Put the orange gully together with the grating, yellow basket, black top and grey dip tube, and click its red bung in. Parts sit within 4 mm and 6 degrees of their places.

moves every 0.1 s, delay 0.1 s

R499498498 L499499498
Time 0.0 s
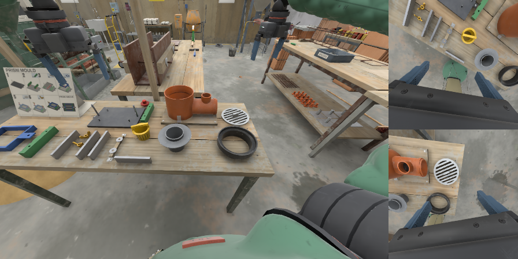C545 R580548414500600500595500530110e664517322 L416545346500600500595500530110e324509261

R495500496 L499499495
R489503493 L500499489
R478508487500502500500 L501499477
R466512481500504500500 L502499465
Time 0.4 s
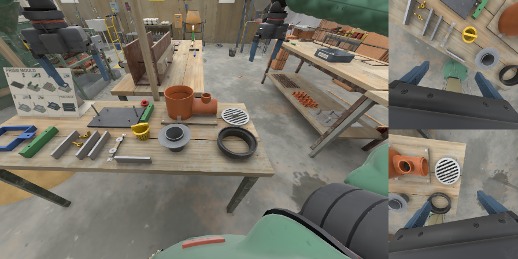C545 R577550412500600500595500530110e664517323 L416545343500600500595500530110e323509260

R457516476500507500500e487490513 L503498458e491502480
R454518474500509500500e485487514 L503498457e492501479
R453519474500510500500e482487516 L502499463e493502484
R452520474500511500500e480487519 L502499475e496502491
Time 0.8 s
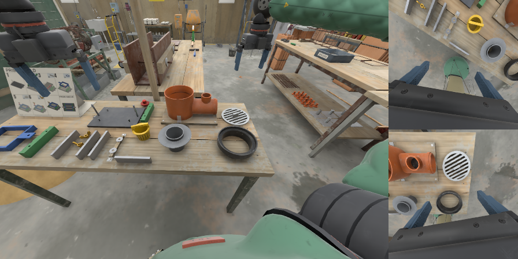C545 R559557403500600500598500519110e660514326 L417545327500600500595500530110e320510251

R452520475500511501500e477486520 L501499487
R452520474500511501500e475486521
R452519474500511501500e472485523
R453518474500510500500e470484524
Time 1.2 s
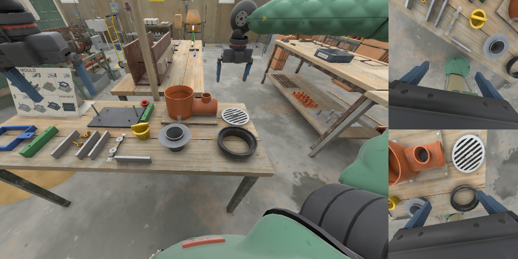C545 R539567392500600500600500502110e652508333 L418545322500600500595500530110e319510247

R453519473500510500500e466484525
R452520473500511501500e463484525
R452520474500511501500
R454520475500511500500
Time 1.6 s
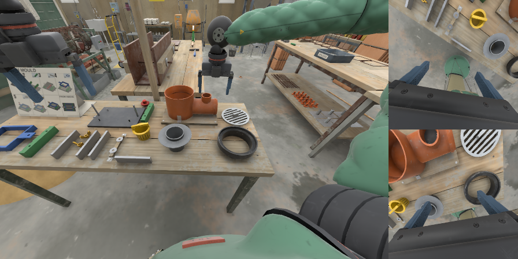C545 R519576381500600500599500486110e640501342 L418545322500600500595500530110e319510247

R455521475500510500500e456487526
R455523475500510501500e452488525
R456524475500511501500e450491525
R457525476500511501500e448495525
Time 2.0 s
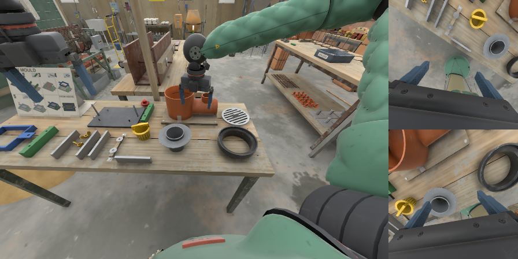C545 R499586370501600500596499471110e621495352 L418545322500600500595500530110e319510247

R458527477500510501500e447498525
R460530478500509501500e446502524
R467532482500507500500
R476534485500505500500
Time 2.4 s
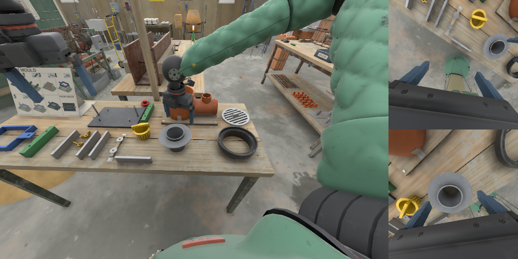C545 R481599361500600500590499457110e600492361 L418546322500600500595500530110e320510247

R488526492
R497516496
R501506499
hold
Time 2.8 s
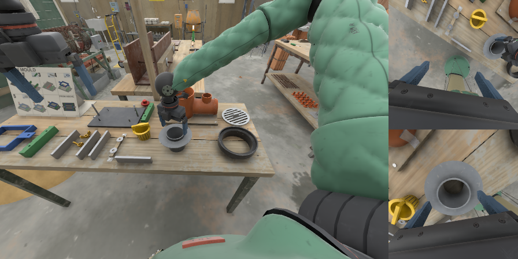C545 R476610358501600500589499454110e588496366 L419546322500600500595500530110e320510247

hold
hold
hold
hold
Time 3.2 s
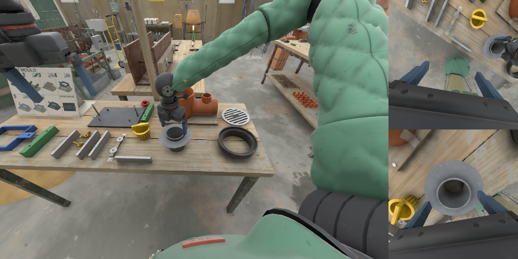C545 R476610358500600500589500454110e588496367 L418546322500600500595500530110e320510247

hold
R503498499 L504497498
R503498499
R503498499
hold
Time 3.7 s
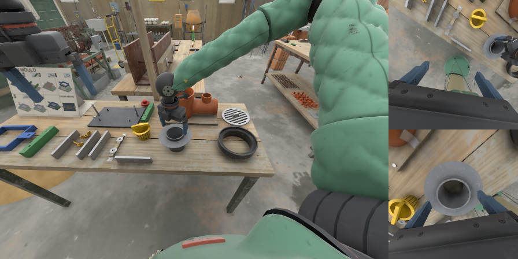C545 R477609358500600500589500454110e589496367 L419545322500600500595500530110e320510247

hold
R501503499e495502502
R501507499
R502513499
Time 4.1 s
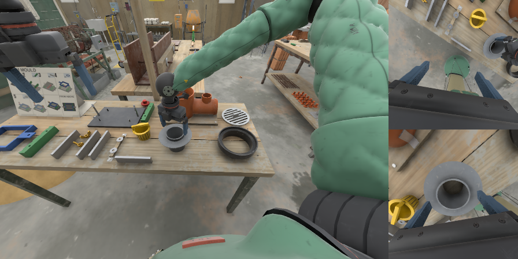C545 R477610358500600500589500454110e588496367 L419545322500600500595500530110e320510247

R502516500
R502514500 L502498500
R501510499
R501504499
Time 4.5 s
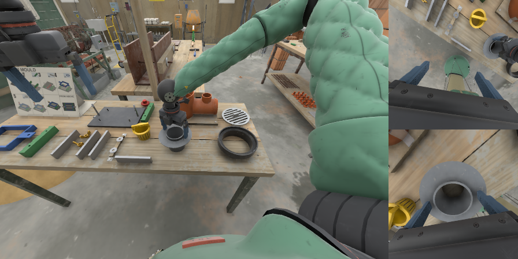C545 R477616358500600500589499454110e587499368 L419545322500600500595500530110e320509247

hold
hold
R501499499500501501460
R501499499500501501460
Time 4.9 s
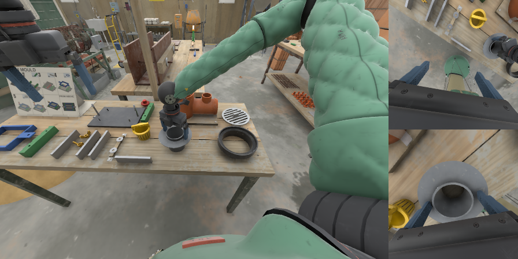C545 R477617358500600500589500454110e586500369 L419545322500600500595500530110e320509247

R501499499500500500460
R501499499501499500460
R501499499501500500490
R502499500500500500490
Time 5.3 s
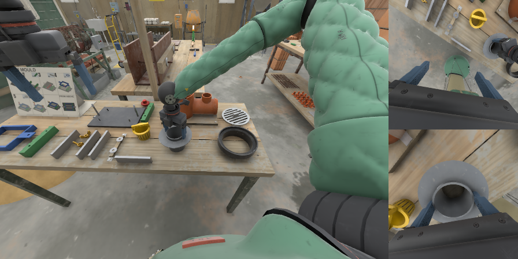C545 R477617358500600500589500454089e586500369 L419545322500600500595500530110e320509247

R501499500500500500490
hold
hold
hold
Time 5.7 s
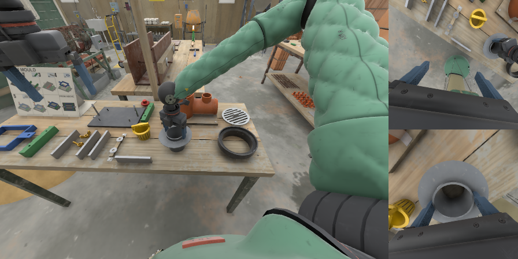C545 R477617358500600500589500454089e586500369 L419545322500600500595500530110e320509247

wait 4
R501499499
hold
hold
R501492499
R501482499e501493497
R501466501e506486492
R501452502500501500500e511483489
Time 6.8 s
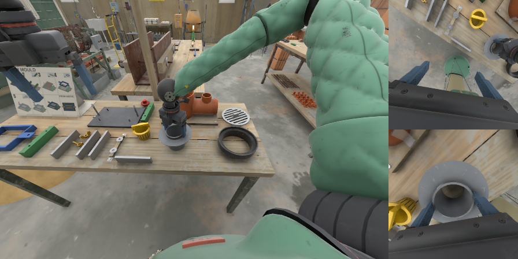C545 R477613358500600500589500454090e587498368 L419545322500600500595500530110e320510247

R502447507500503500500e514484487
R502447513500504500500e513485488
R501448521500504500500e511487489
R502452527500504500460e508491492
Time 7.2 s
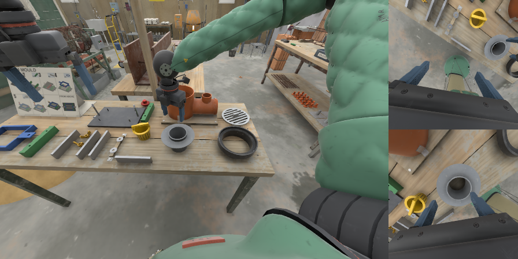C545 R477591363500600500587500450079e594489362 L419545322500600500595500530110e320510248

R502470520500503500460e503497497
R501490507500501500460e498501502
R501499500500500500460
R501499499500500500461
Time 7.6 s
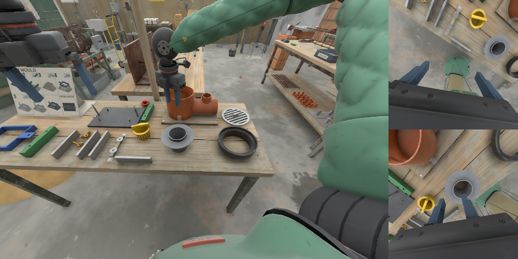C545 R477581369500600500585500447039e597486358 L419545322500600500595500530110e320510247

hold
hold
R503503494500500500540
R504509487500499500540
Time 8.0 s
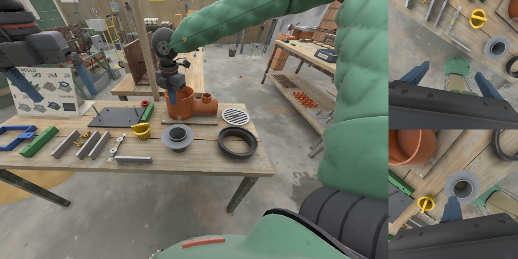C545 R477581369500600500585500447000e597486358 L419545322500600500595500530110e320510247

R506518479500498500540
R507527474500497500540e495509507
R506538478500497500540e491513511
R504546484500496500540e487519516
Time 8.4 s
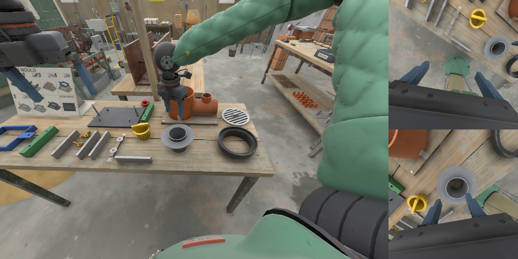C545 R479590360500600500587500450067e597488359 L419545322500600500595500530110e320510247

R502543492500497500532e487522517
R502535496500498500500e488520514
R501522498500499501500e492514510
R502511498e495509506
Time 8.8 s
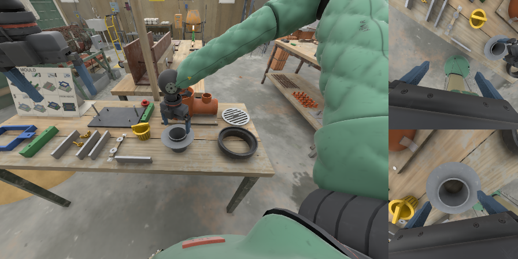C545 R480608357500600500589500453110e592494365 L419545322500600500595500530110e320510247

R501503499
hold
hold
hold
R501507499
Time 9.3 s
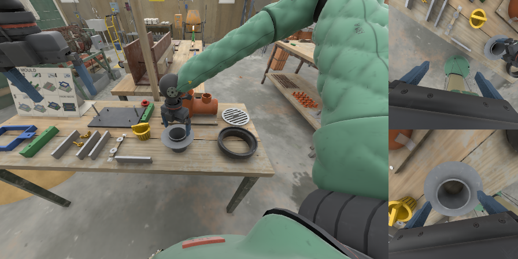C545 R480610357500600500589500454110e591496366 L419545322500600500595500530110e320510247

R501514499
R501518500
R501516500
R502510499
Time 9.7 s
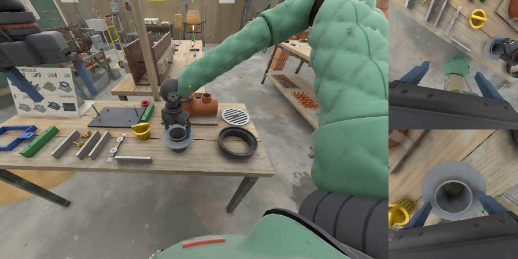C545 R479615357500600500589500454110e590499368 L419545322500600500595500530110e320510247

hold
hold
R501499499500500500460
R501499499500500500460
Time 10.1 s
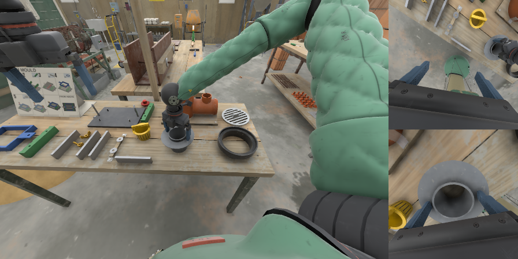C545 R480618357500600500589500454110e589501368 L419545322500600500595500530110e320510247

R501499499500500500460
R501499500500500500460
R501499500500500500490
R501499499500500500490
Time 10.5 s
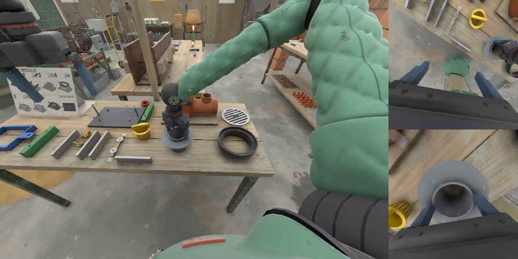C545 R480618357500600500589500454089e589501368 L419545322500600500595500530110e320510247

R501499499500500500490
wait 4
R501492499e498497499
R501482500e501493496
R500467501e507488493
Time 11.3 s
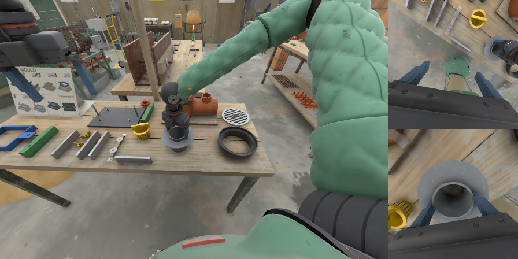C545 R480616357500600500589500454089e589499368 L419545322500600500595500530110e320510247

R501454503500501500500e512486490
R502447508500502500500e513483487
R502447515500504500500e512485488
R500448523500504500500e510488490
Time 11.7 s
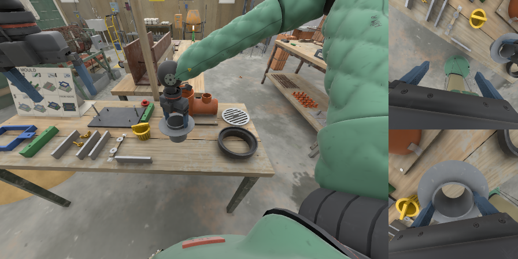C545 R480597360500600500588500452089e594492363 L419545322500600500595500530110e320510247

R500454529500504500500e507492493
R500458537500504501500e504495495
R501464541501504500500e500498499
R501469546501504500500e496501502
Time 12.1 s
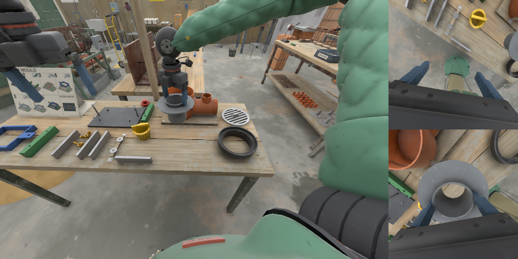C545 R479578374500600499584500446089e599487358 L419545322500600500595500530110e320510247

R501474548500504500500e492503505
R501479550500504500500e489505507
R500483551501504500500e486507509
R500490553501505500500e483510512
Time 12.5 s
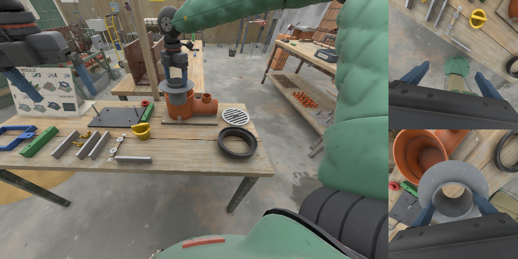C545 R479569395500600499581499441089e598487358 L419545322500600500595500530110e320510247

R501497553501505500500e480513514
R501510551501504500500e479518517
R501523545501504500500e478521518
R501537535501504500500e480525519
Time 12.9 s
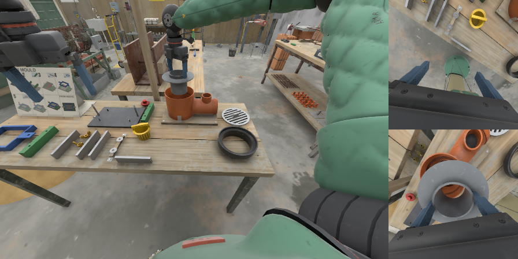C545 R478570418500600499577499436089e592491362 L419545322500600500595500530110e320510247

R501545523501503501500e483527518
R501544512500502501500e486524515
R501537504500502500500e488522513
R501525500e491517510
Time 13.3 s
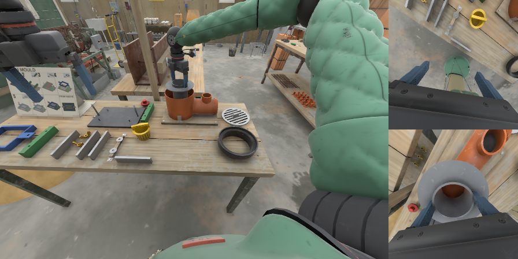C545 R478589427500600499574500433089e587499368 L419545321500600500595500530110e320510247

R501512499
hold
hold
hold
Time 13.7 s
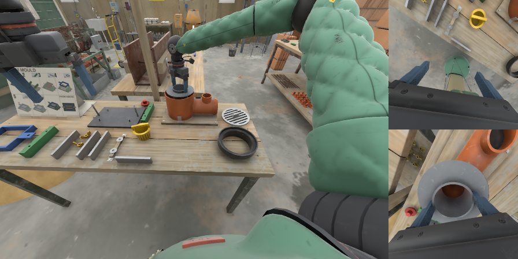C545 R478594427500600500574500432089e587503370 L419545321500600500595500530110e320510247

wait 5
R500499497
R498499495
R498500495
R500502497
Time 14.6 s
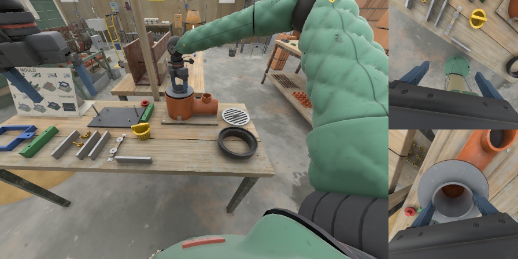C545 R478595426500600500574500432089e586503370 L419545321500600500595500530110e320510247

R501507499
R501513500
R501520499
R501524499e491516508
